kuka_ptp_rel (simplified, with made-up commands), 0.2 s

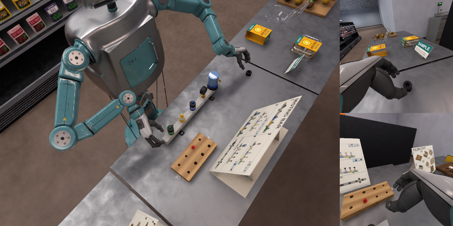R joints 48 55 -75 141 7 -96 138, 414 -200 171, 44 37 -82, 65 -76 0, 44, tips 15 17 125, 22 76 126, 4 77 126. L joints 24 61 -45 107 10 -87 149, 460 466 78, 54 4 -84, 9 -100 1, 45, tips 16 -17 125, 22 -76 125, 5 -77 126. Torso joints 401. Base. Camera 775 -449 1049, -39 35 -85, 76 64 -9

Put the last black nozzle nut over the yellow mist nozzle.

R: GRIP(43.9)
L: PTP_REL {A1 0.08, A2 -2.76, A3 -0.41, A4 -4.81, A5 -1.94, A6 1.62, A7 0.71}
L: GRIP(45.2)
